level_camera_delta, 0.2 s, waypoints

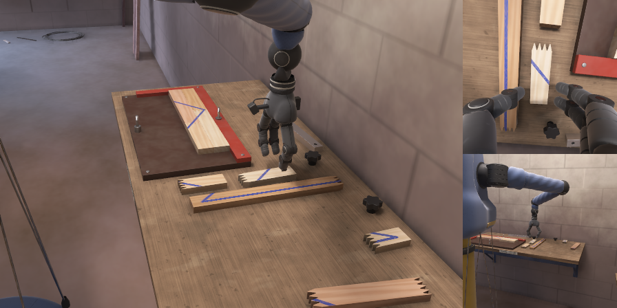R 127 585 1076, 0 100 1, -33 -1 94, 57, tips 0 -40 177, 15 39 178, -15 39 178. Base. Camera 1475, 1 48 88, 100 -2 0

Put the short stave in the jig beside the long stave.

R499512501500499500501t500500500i500500500m500499500
